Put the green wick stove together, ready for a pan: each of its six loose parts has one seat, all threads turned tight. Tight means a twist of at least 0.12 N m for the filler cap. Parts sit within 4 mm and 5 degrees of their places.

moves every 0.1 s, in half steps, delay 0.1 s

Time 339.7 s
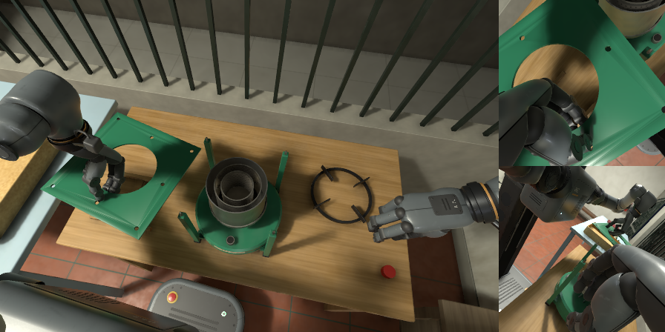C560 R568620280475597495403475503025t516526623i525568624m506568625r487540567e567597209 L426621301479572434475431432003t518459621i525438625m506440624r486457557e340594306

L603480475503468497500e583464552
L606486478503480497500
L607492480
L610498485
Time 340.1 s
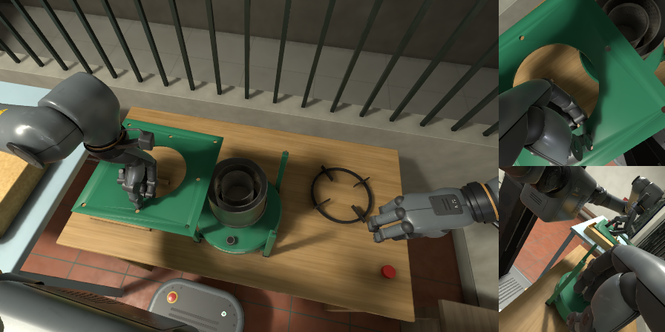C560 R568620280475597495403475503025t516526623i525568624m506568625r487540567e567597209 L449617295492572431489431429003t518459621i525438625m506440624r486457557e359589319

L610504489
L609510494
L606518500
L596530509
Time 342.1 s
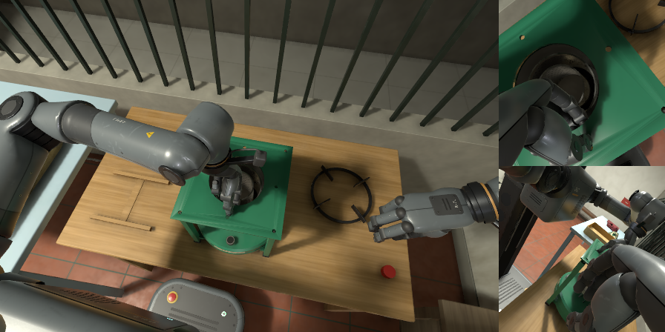C560 R568620280475597495403475503025t516526623i525568624m506568625r487540567e567597209 L489633298496574432485433428003t518459621i525437625m506440624r486457557e397594327

L500502500
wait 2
Ri500501501
Rt500496501i501506502m500502500r500500501 Lt504483493i499515494
Rt500484502i501515502m500512502r500499513
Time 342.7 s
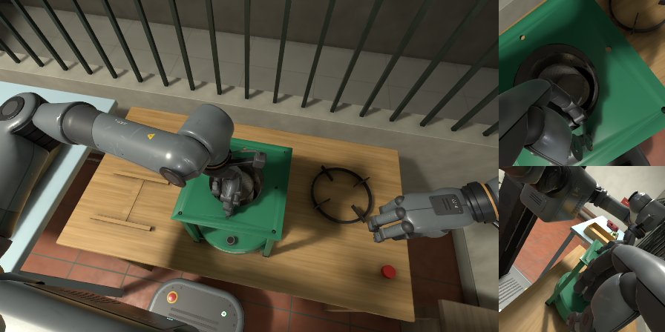C560 R568620280475597495403475503026t516526623i525568624m506568625r487540567e567597209 L489634298496574432485433428003t518459621i525437625m506440624r486457557e397595327

Rt500472501i503528501m500520503r500511538
Rt501469498i503528498m500533500r497547552
Rt501476496i502519497r495564539
Ri501510497m500518497r496548516
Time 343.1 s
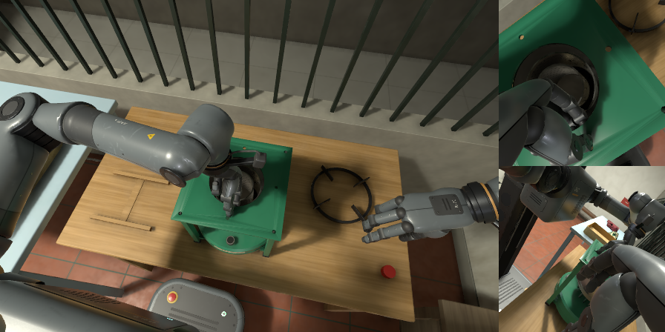C560 R568620280475597495403475503076t517500625i528596626m506589628r487551607e567597209 L489634298496574432485433428003t518459621i525438624m506441624r486457557e397595327

Rr498522500
Rr499511498
hold
hold
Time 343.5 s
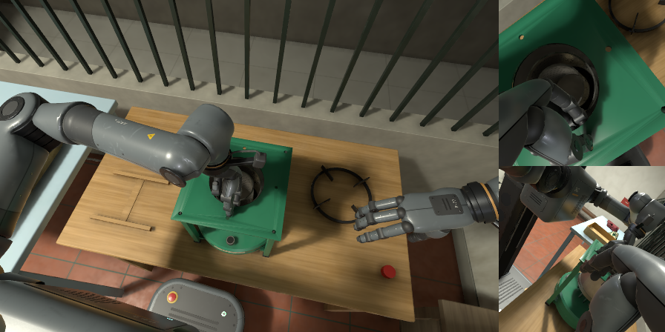C560 R568620280475597495403475503096t517488622i529606624m506607625r483602622e567597209 L489634298496574432485433428003t518459621i525438624m506441624r486457557e397595327

hold
hold
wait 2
R503512512500504500500t500511502i500498501m500497500r500497500 L499500498506500499500t502487495i499511496m500509496
R511526528499510498500t500516502i499492501m500492500r501492500 L498500495510500498500t501495499i500504499m500503499
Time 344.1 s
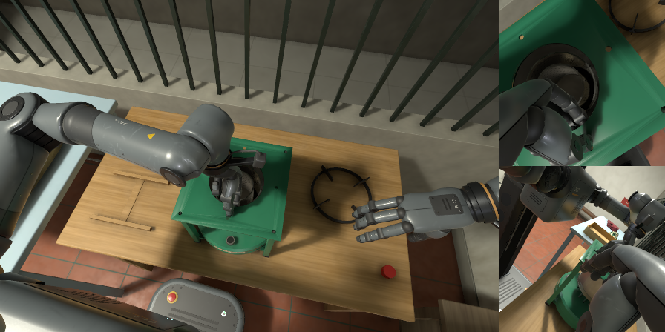C560 R568621280475597495403475503096t517488622i529606623m506607625r482607621e567597209 L489634298496574433485433427003t518459621i525438624m506441624r486457557e397595327

R519542546499516498500t499518502i499489501m500488500r501488500 L499500494514498498500t500501500i500499500m500499500
R524552562498524496500t500514500i499488500m500488500r501489500 L499498494516498497500t500501500i500501500
R529560573498530495500t500513500i499488500m500488500r501489500 L499500494516498497500t500502500i500501499
R531564578498536495500t500512500i499488500m500488500r501489500 L500502496516500497500m500502499
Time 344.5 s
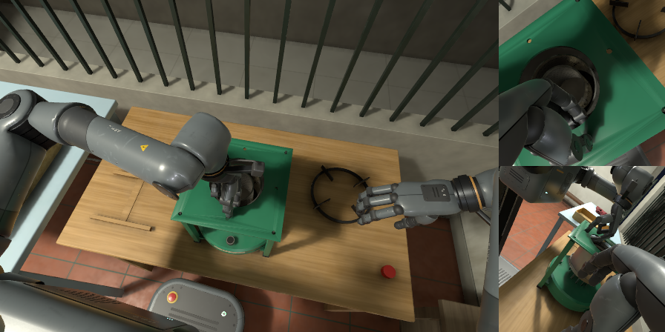C560 R572630292476597497404477518069t517508624i528592625m506594625r483594621e568602215 L489633297498580440484441421007t518459621i525433625m506437625r486457557e397593327

R532564580498542495500t500514500i499488500m500488500r501489500 L499502498517500499500t500505501i500500499m500499499
R532564580496544495500t500512500i499488500m500488500r501488500 L501500502515498500500t500514502i500496499m500494499r500502504
R532564580496546495500i499488500m500488500r501488500 L502500508511498499500t499518502i500496499m500493498r500503506
R533564582495548494500t500501500i499489500m500488500r501488500 L501498513506500499500t499517502i500497499m500494499r500502507
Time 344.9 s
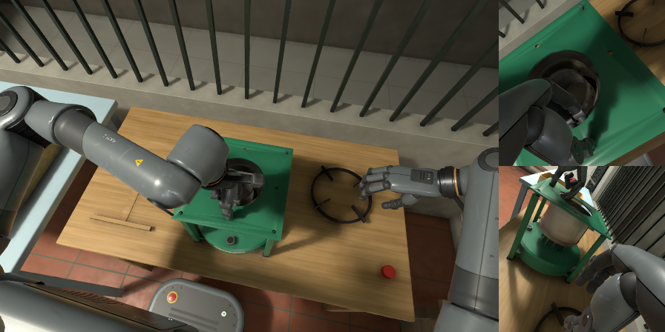C560 R580644309479598500413482546038t517523624i526577625m506578625r485579621e569611225 L489634297500586449485449415020t518468622i526430625m506432625r487458559e398591326

R533566582495548494500t500501500i499495500m500495500r500495500 L502494514504500498500t499506501i500498500m500497499r500501506
R530568579496546495500t500498500i500499500r500495500 L501490513t500500501i500501500m500501500
R530572576497542497500t500506498i500496499m500499499 L502478508t500497501i500503501m500502501
R531576572497538497500t500501500i500498500m500497500 L498464505t500498500r500500501
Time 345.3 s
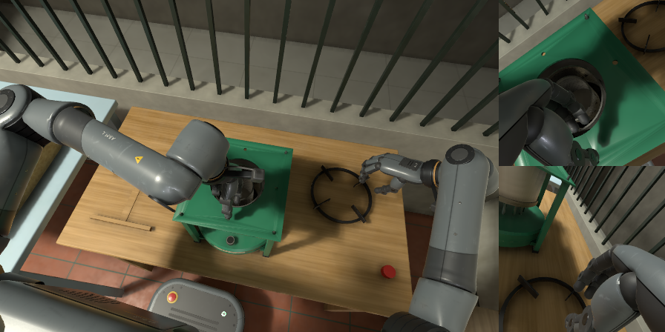C560 R586658326483598501433487574030t517524624i526570625m506571625r485570621e567618234 L490632300500587451484451414032t517477624i526428624m506429624r487460566e398590326

R526578561497534497500t500504499i500497499m500498499 L489452509
R520574548497526497500t501511498i500494499m500497500 L476446520m500501500
R511558530499518498500t500501500i500499500m500499500 L453456541
R505540515499512498500t500504499i500497500m500498500e495506509 L432472562503500501500
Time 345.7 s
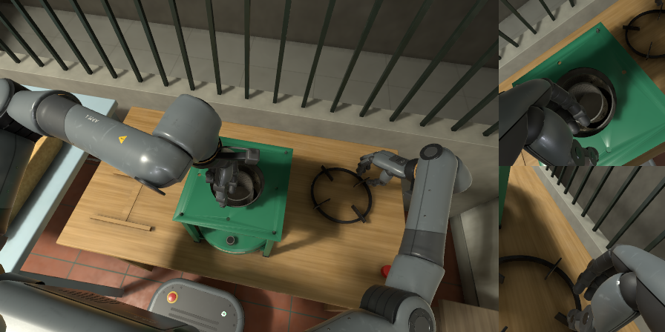C560 R592674338484599501451491586018t517532622i525564624m506568624r486568621e563624246 L486621304500587451484452414029t517476624i526431625m506431625r487460566e395586326

R502522505t499493502i500504501m500501501 L417488573
L416496576503502501500e412504490
Rm500501500 L416500576
L418502575503500501500
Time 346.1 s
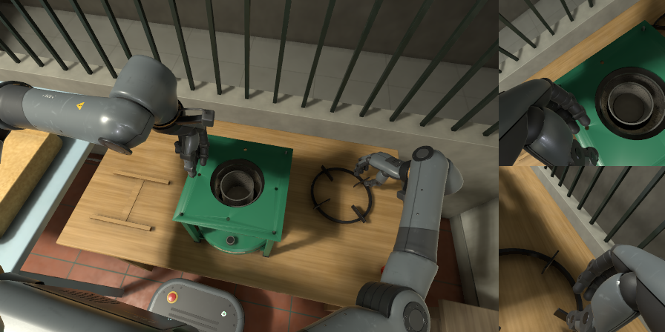C560 R592678339485599502454492588024t517527624i525567625m506568625r486568621e562625248 L469618320500588453484453413028t517476624i526431625m506431625r487460566e378586325

L418504575503500503500
L419504577503502503500
L417504578
L418504575503500501500
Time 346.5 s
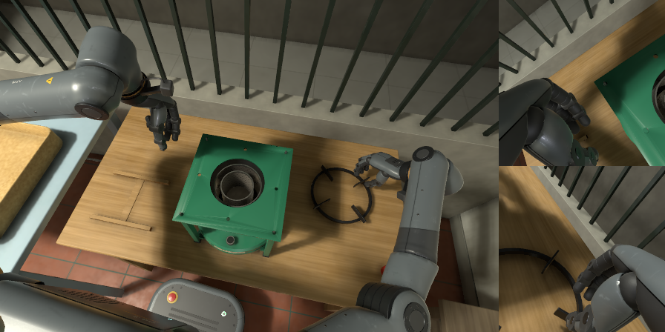C560 R592678339485599502454491588026t516526624i525568625m506568624r486568621e562625247 L451618336499589454484454412028t517476624i526431625m506431625r487460566e362588320

L418504575504500500500
L418504575
L422504571503500503500e468496477
L432504564e476496482
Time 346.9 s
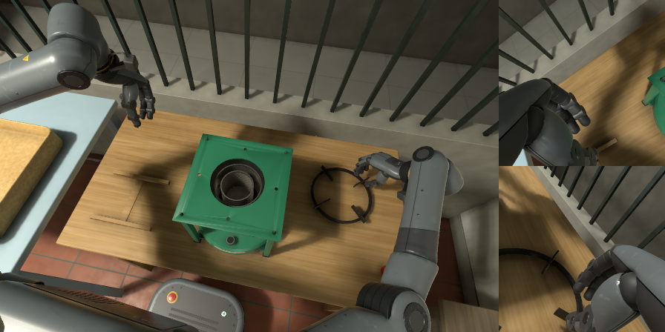C560 R592678339485599502454491588026t516526624i525568625m506568624r486568621e562625247 L432619353499590456484456412028t517476624i526431625m506431625r487460566e351590314

L449502547e486498489
L466502531e490500492
L484502514
L495502504
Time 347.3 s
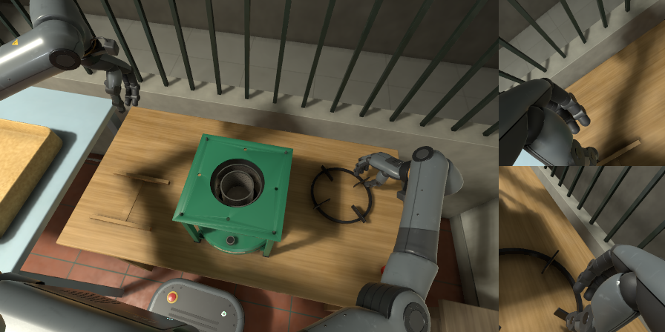C560 R592678339485599502454491588026t516526624i525568625m506568624r486568621e562625247 L422619362498590456484457411028t517476624i526431625m506431625r487460566e347590311

hold
L502502499
hold
hold
hold
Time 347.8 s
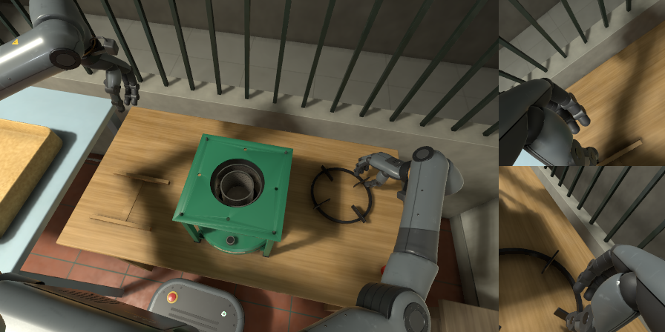C560 R592677339485599502454491588026t516526624i525568625m506568624r486568621e562625247 L422619362498590457484457411028t517476624i526431625m506431625r487460566e347590311

R500500500
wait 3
R498502496501500502500
R498504492501498502500
R498516492
R498530496t500502500i500498500m500498500r500498500
